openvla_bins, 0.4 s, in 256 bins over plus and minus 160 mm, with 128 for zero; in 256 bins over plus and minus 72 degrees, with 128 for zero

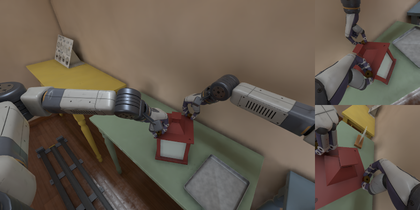R 151 48 626, 1 79 62, -56 -51 65, 16, tips 17 31 124, 23 62 125, 6 63 124, -10 41 57, -21 41 52. L 4 111 548, 0 78 62, -72 43 -54, 17, tips 15 -31 124, 24 -63 125, 6 -63 125, -10 -41 57, -22 -41 51. Base. Camera 1397, 0 -78 -62

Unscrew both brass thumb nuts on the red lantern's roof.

128 128 129 128 76 86 3 128 129 127 128 127 128 129 127 127 128 130 127 128 128 128 129 128 127 128 76 86 5 129 123 126 127 131 127 127 130 127 127 127 127 128 128 128 128 128 128
